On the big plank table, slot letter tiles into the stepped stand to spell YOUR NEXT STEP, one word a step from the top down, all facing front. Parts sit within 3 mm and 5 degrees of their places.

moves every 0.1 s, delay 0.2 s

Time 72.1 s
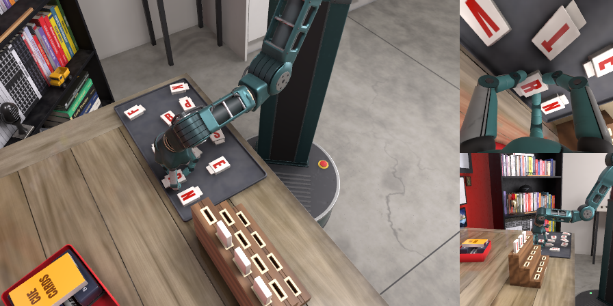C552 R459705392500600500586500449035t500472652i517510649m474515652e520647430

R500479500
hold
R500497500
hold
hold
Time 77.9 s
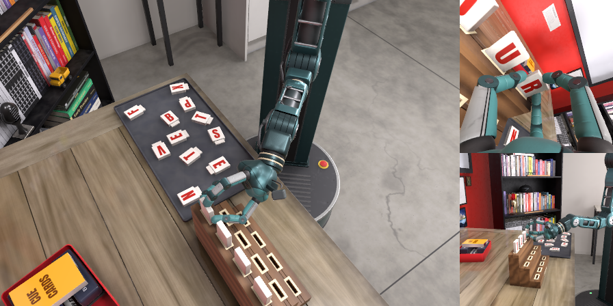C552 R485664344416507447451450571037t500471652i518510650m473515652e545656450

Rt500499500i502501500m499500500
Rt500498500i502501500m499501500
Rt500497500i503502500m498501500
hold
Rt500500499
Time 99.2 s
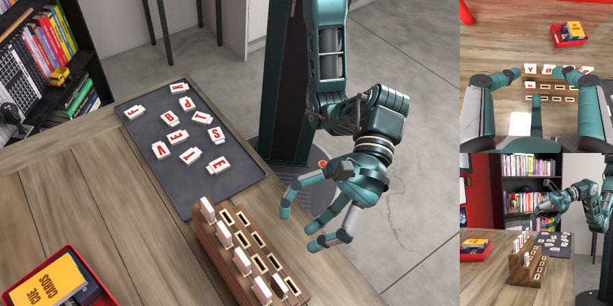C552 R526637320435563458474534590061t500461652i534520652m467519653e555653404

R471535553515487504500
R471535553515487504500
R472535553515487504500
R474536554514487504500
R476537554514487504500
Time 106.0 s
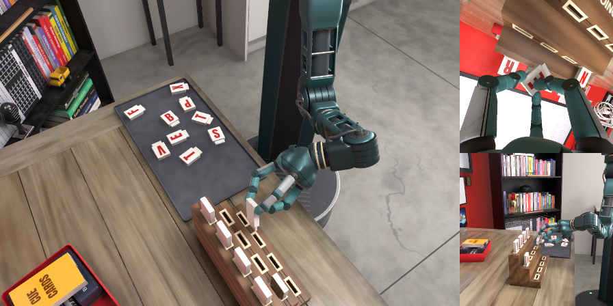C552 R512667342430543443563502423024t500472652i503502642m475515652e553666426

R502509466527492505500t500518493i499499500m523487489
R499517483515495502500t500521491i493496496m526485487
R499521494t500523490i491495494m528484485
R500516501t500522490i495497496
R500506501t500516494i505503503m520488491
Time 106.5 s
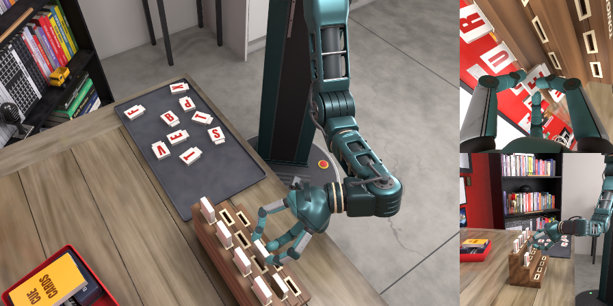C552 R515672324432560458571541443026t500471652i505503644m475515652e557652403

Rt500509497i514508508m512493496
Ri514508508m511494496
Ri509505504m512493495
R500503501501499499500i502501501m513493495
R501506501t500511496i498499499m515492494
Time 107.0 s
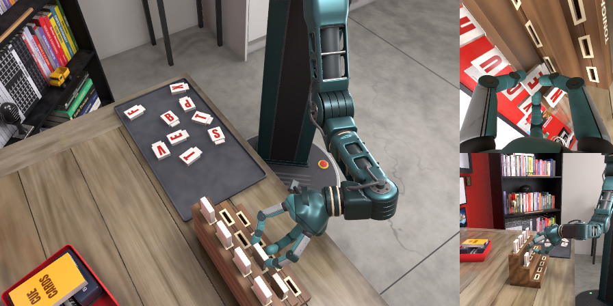C552 R515674324432560458571541443034t500471652i514508648m474515653e556653403

R501508501501499499500t500513495i495497497m518490492
R500508500t500512495i497498498m516491493
R500507500
R500506500i501500500
R500505500t500515494i497498498m520489491
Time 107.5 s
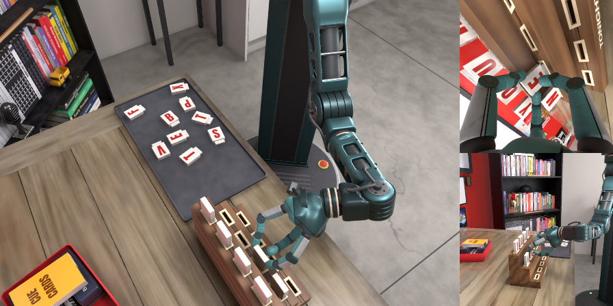C552 R515677324433561458573540444032t500471652i512507647m474515652e556653404

R500504500t500519492i493496496m524487488
Rt500521491i490494494m527485486
R500501500t500524489i490494493m530483483
Rt500526488i491495494m533481480
Rt500520491i501500501m526485486
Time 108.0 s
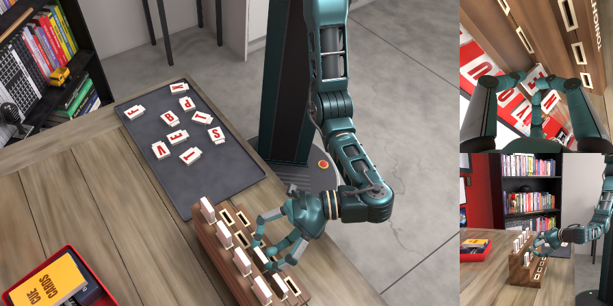C552 R515679324433561457573540444026t500472652i505503642m474515652e556653404

Rt500514495i504503504m519490492
Rt500505499i503502502m507496498
Rt500499500i500500499m499500500
Rt500499500i500500498
Rt500499499m499501499
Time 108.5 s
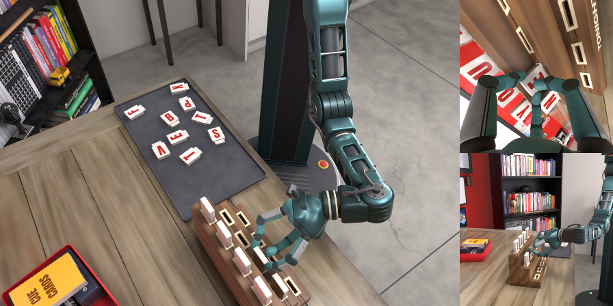C552 R515679324433561457573540444026t500471652i503502642m474515653e556653404

Rt500499499i502501500m499501499
Rt500495500i508505504m496502500
Rt500494500i518511508m496502500
Ri521512510
Rt500500501i518510508m500500501
Rt500499501i514508505m499501501
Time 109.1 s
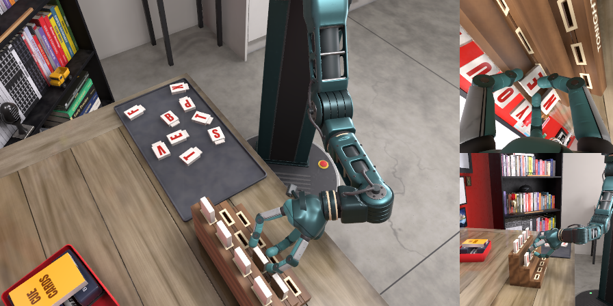C552 R515680324433561458573540444041t500464652i513508645m469518652e556653404

R500498500m499500500
R501497500t500499500i506503501
R504494502
R508492505
R513488509
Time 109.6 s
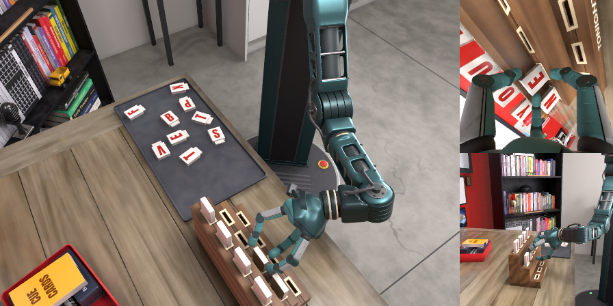C552 R515679324433561458573540444057t500463653i531518652m468518652e556653404

R513486513498501500500
R500487521488506500500
R482490530476511501500
R465494540465516501500
R457495547460519501500
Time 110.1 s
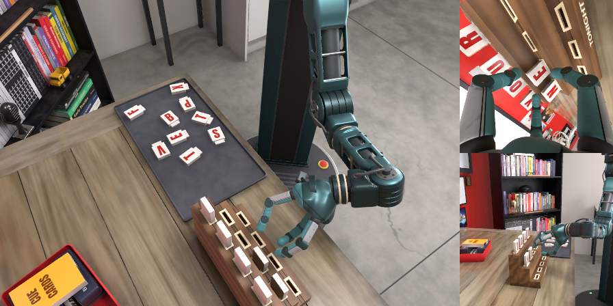C552 R518673331431557455570534437057t500463653i532518652m468519652e558656409

R455496552458521501500
R457496554459521501500
R459498556460521501500
R461498558461521501500
R464500559462522501500
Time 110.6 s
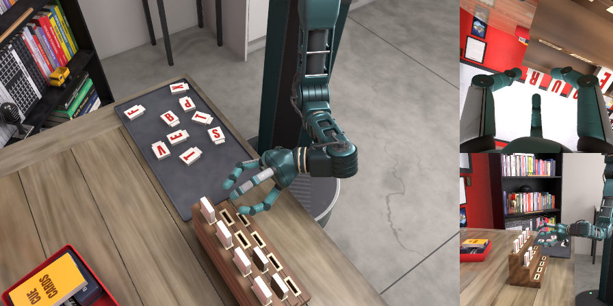C552 R497669357414521453543480412057t500463653i532518652m468519652e550668430

R466502559462524500500
R469506559462526499500
R470508560461528498500
R472511558461530497500
R474513555461532496500
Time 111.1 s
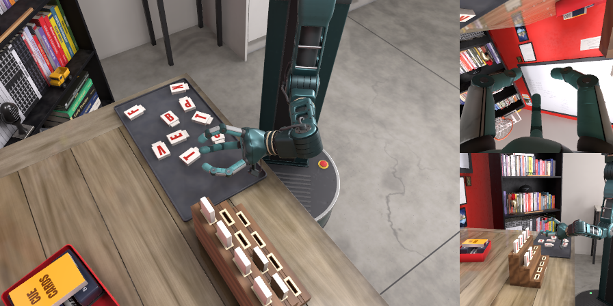C552 R479670388401499486510425434057t500463653i532518652m468519652e547672447

R477515550462534496500
R478515546463535496500
R479514542464536496500
R480513540465537497500
R480512539466538498500
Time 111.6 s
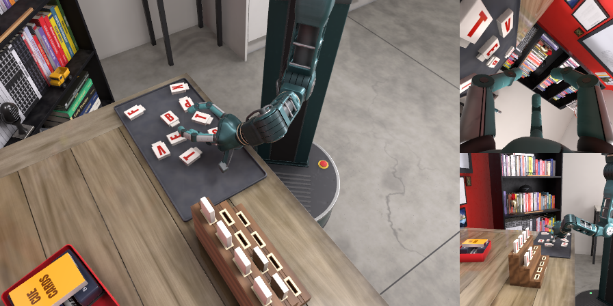C552 R467678416410513541485401498057t500463653i532518652m468519652e544672449

R480512538466538499500
R480510538467538500500
R480509539468538501500
R480508541468539501500
R481507543468539502500
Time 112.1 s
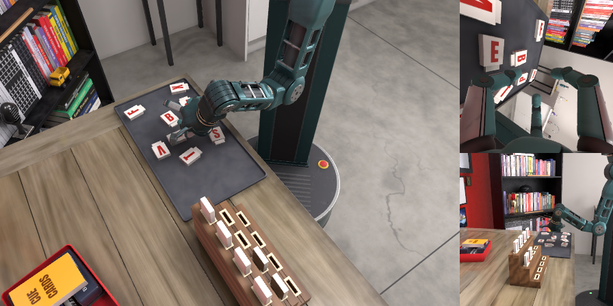C552 R457685439455554571509423564057t500463653i532518652m468519652e532670445

R482506545469539503500
R484506546470539504500
R485506548470540505500
R488506550470540506500
R491506550470539506500
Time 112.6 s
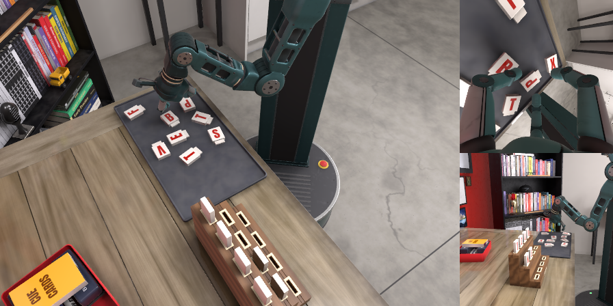C552 R450689459492585552557461573057t500463653i532518652m468519652e521668451

R494508548471536506500
R497510540476530505500
R499512530482523504500
R500517516490513503500
R500521506
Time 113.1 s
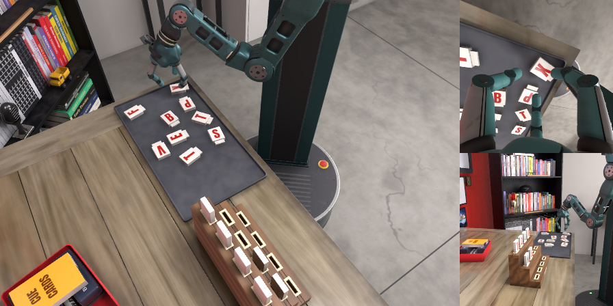C552 R447695481501600503595498531057t500463653i532518652m468519652e519667467

R500515500
R500506499
hold
hold
R495499510504499504500
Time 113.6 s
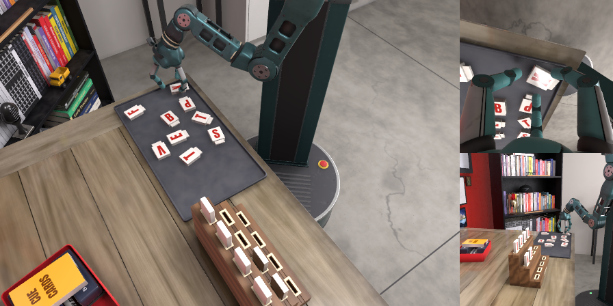C552 R447700483500600500596500527057t500463653i532518652m468519652e522668467

R490499518507499508500
R491499518507500508500
R494500512505500505500
R497504506
R498507501501500501500
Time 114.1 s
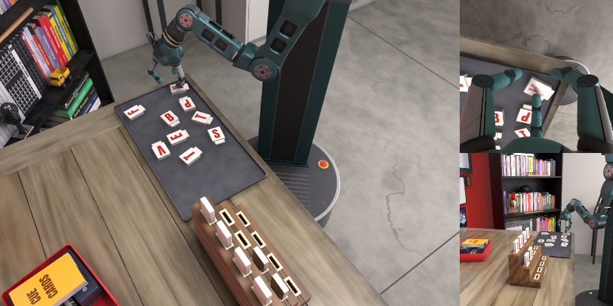C552 R444700489491599508596506528057t500463653i532518652m468519652e523668467

R496506495
R493503490
R491503487
R490503485m497502502
R490502485
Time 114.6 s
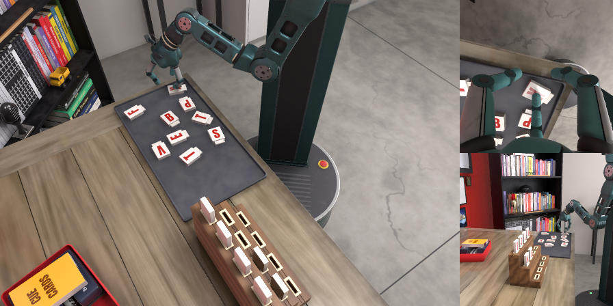C552 R442701487490599510596507528056t500463653i532518652m470517651e523668467

R491501487m495503502
R494497491m494503502
R498492494m494503502
R504493489496500496500
R509498482492500492500m501500500
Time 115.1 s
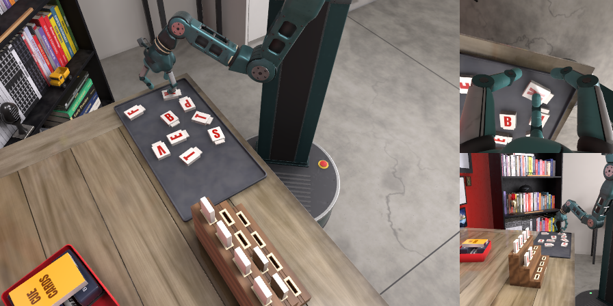C552 R437700482490599510596507528059t500463653i532518652m466519653e520668465

R508501483493500492500m502499499
R504502489495500495500
R502501495
R501501499499500499500
hold
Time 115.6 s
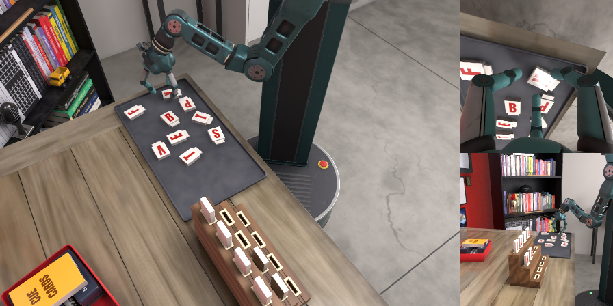C552 R440700475500600500596500528058t500463653i532518652m467519653e517667465

R500500500
Rt500497500i502501500m498501500
R500503500
R501506500t500498500i502501500
R501511500
R500513500
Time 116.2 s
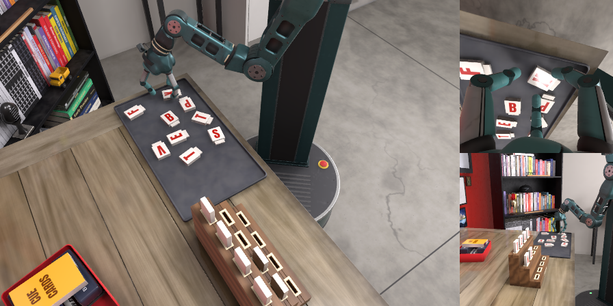C552 R441701475500600500596500528062t500460653i533519652m466520652e518667465

R500511500
R500507500
R500504500
hold
hold
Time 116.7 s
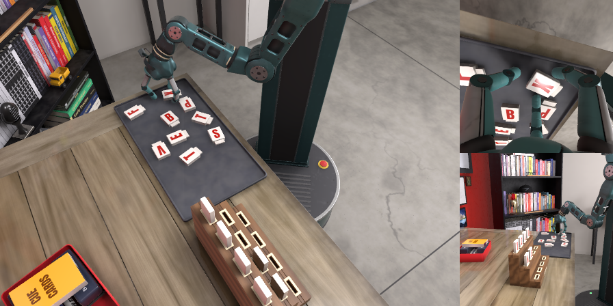C552 R441705475500600500596500528063t500460653i534520652m465520652e519667465

Rt500503500i498499501m502499501
Rt500509500i493496500m507496500
Rt500512500i490494500m510494500
Rt500512500i490494500m511494500
Ri490494500m510494500
Rt500505500i501500500m499500500
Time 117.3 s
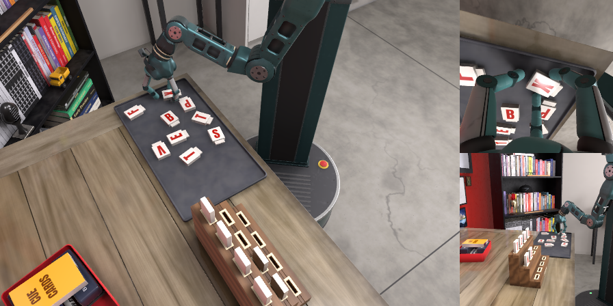C552 R441705475500600500596500528047t500470653i528516652m471517652e519667465

Rt500504498i494496497m507496497
Rt500514494i480489491m520488491
Rt500522488i469482482m532482482
Rt500522488i466480479m534480479
R501501500t500519489
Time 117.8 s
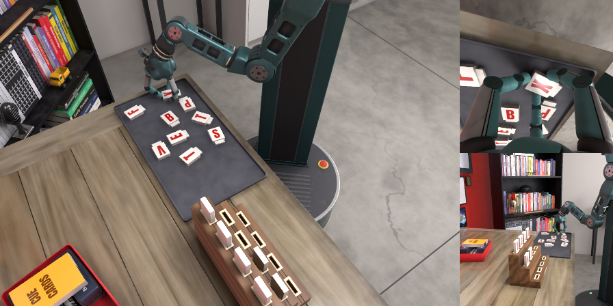C552 R441705475500600500596500528036t500481650i525514652m474515652e519667465

R501496500t500518490
R500489500
R500480500
R500476500m534481480
R500483500
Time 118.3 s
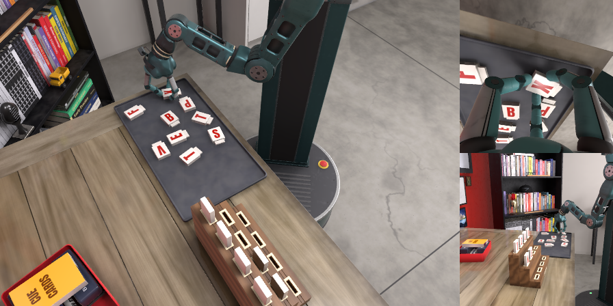C552 R441703475500600500596500528033t500483649i524514651m474515651e518667465

hold
hold
R500500500
R500499500502499499500t500517491i466482479m534481479
R501496496510495497500i466482479m535482479
R502493490519489493500i466482479m535482479
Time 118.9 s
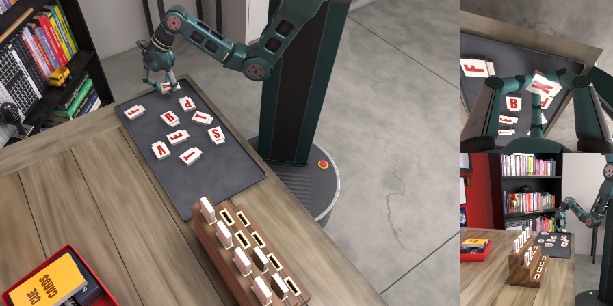C552 R441697475500600500596500528033t500483649i524514651m474515651e516666466

R504489481529481489500i466482479m535482479
R507488473535476487500i466482479m535482479
R510486466538473486500i466482479m535482479
R513485464538473486500i465482479m535482479
R515484464538472486500i465482478m535482479
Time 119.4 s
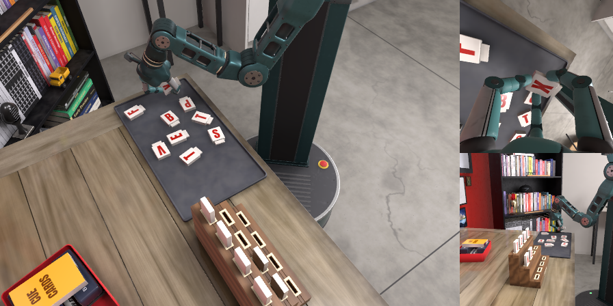C552 R443693468509589544583468547033t500483649i524514651m474515651e512665457

R515484466538471487500i465482478m535482479
R514483469539471487500i465483478m535482479
R513483472539472487500i465483478m535482479
R512481475539473487500i465483478m535483479
R510480476540474487500i465483478m535483479
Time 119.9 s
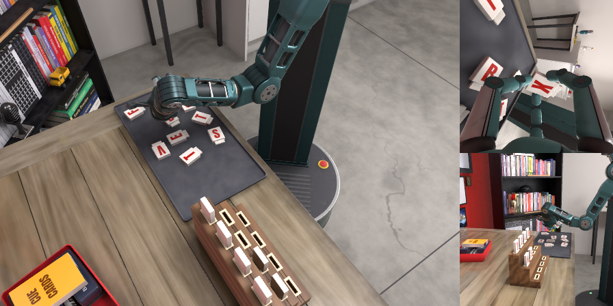C552 R450682451486534593541416537033t500483649i524514651m474515651e518665438

R509479476541475487500i465483478m535483479
R508479476542477486500i465483479m535483479
R509479474543479486500t500516492i465483479m536483479
R510479471543480486500i465483479m536483479
R513481467544482486500i465483478m536483479
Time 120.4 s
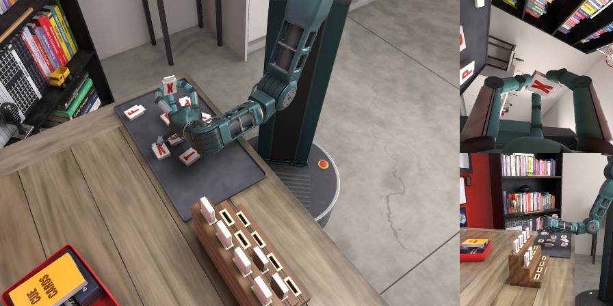C552 R453671439451481585514402486033t500483649i524514651m474515651e527667436

R516482464546485487500i465483478m536483479
R520484460547487488500i465484478m536483479
R523486457547489489500i465484478m536483479
R528489454548491490500i464484478m536484479
R532491451549493492500i464484478m536484478
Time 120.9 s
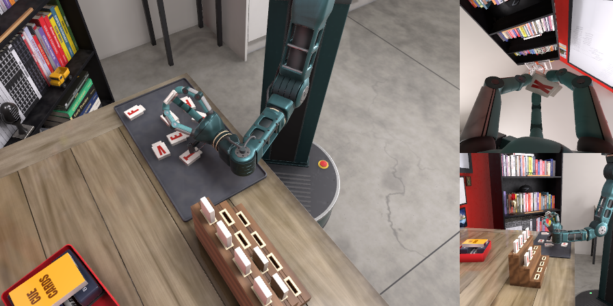C552 R460660419423448536506438422034t500482649i524514651m474515651e538670441

R536493448549494494500i464484478m536484478
R538495447549495496500i464484478m536484479
R540498446548497498500i464484478m536484479
R540499446547499500500i464484478m536484479
R540501444546500502500i464484478m536484479
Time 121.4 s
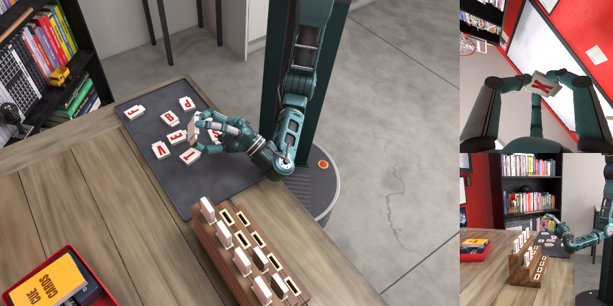C552 R479657389414455477513525404034t500482649i524514651m474515651e546672448

R538503443546500503500i464484478m536484479
R535506441546501505500i464484478m536484478
R532508440546501506500i464484478m537484478
R527511439544500507500i464484478m537484478
R521514440541499507500t500515492i464484477m537484478
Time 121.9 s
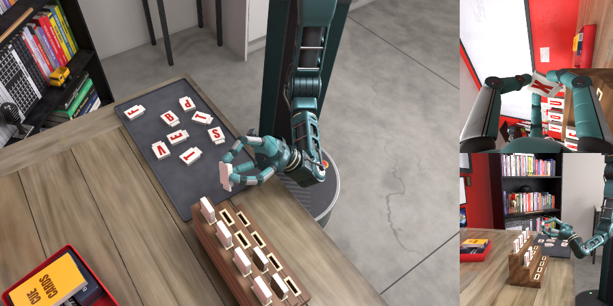C552 R496659362414478453509583445034t500482649i524514651m474515651e548672445

R512517450533499505500i464484477m537484478
R505519463523499502500i464484477m537484478
R501522479513498500500i464484477m537484478
R500521492i464484478m537484478
R499514499i463484478m537484478
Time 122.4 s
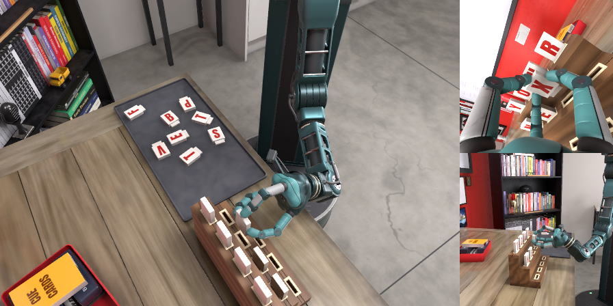C552 R504669337415501447501600500034t500482649i524514651m474515651e549668431

Rt500515493i463484478m537484478
R500501500i463484477m537484478
Ri463484477m537484478
R500501500i463484477m537484477
R499503500501500499500i463484477m537484477
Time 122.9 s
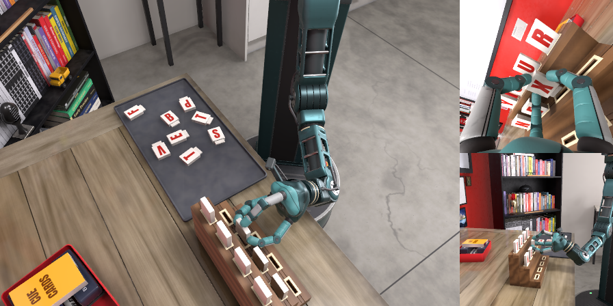C552 R504673337416502446502600501034t500482650i524514651m474515651e549668431

R498507500502501498500i463484477m537484477
R499508500i463485477m537484478
R500508500i463485477m537484478
R500507499i463485477m537484478
R500508500i463485477m536485479
